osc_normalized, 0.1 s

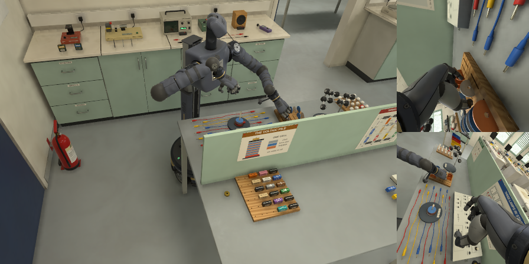R 358 -210 349, -6 9 -99, 84 54 0, 40, tips 15 9 116, 15 85 117, 7 43 74, -10 40 66, -22 39 60. L 595 212 48, 47 51 -72, -74 67 0, 38, tips 15 -10 124, 15 -83 125, 6 -43 74, -10 -40 66, -21 -39 59. Base. Camera 1008 -1283 1238, -45 56 -70, 76 65 3

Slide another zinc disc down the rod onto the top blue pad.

[0.000, 0.000, 0.000, 0.000, 0.000, 0.000, 0.16, 0.000, 0.000, 0.000, 0.000, 0.000, 0.000, 0.000, 0.000, 0.000, 0.000, 0.000, 0.000, 0.000, 0.000, 0.000, -0.002, 0.000, -0.020, 0.000, 0.000, 0.000, 0.31, 0.000, -0.012, 0.000, 0.000, 0.019, 0.000, 0.000, 0.000, 0.000, 0.000, 0.000, 0.000, 0.000, 0.000, 0.000, 0.000, 0.000, 0.000]
